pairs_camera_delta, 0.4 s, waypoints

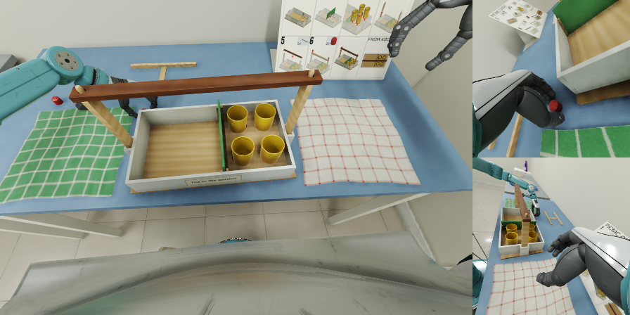R 348 -198 363, -25 73 64, -81 -52 27, 52, tips 15 13 124, 21 80 125, 4 80 125. L -307 -154 619, 0 47 88, -85 46 -25, 42, tips 15 -18 124, 21 -75 126, 4 -75 125. Base. Camera 492, 0 -47 -88

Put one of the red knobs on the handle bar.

R: grip=+1 thumb thumb_x=+0 thumb_y=-1 thumb_z=+0 index index_x=+0 index_y=+0 index_z=+0 middle middle_x=+0 middle_y=+0 middle_z=+0 | L: position x=+0 y=+0 z=+0 grip=-11 thumb thumb_x=+0 thumb_y=-5 thumb_z=+0 index index_x=+0 index_y=+7 index_z=+0 middle middle_x=+0 middle_y=+6 middle_z=+0
